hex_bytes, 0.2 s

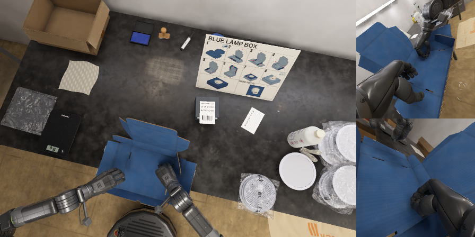R -79 1096 -15, -13 97 19, -56 -23 80, 0, tips 16 41 122, 21 53 126, 4 51 125, -13 51 122, -28 53 110. L -275 1011 -58, 16 98 10, -85 19 -49, 51, tips 15 -14 125, 21 -80 125, 4 -79 126, -13 -79 121, -28 -82 109. Base. Camera 1113, 0 97 23, 100 0 0

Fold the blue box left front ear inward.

800800800800800800FF98028278018008008008008008008008008008008008007C19BD7B77CA8027DC79D800800800800800800800800800800800800800800800800800800
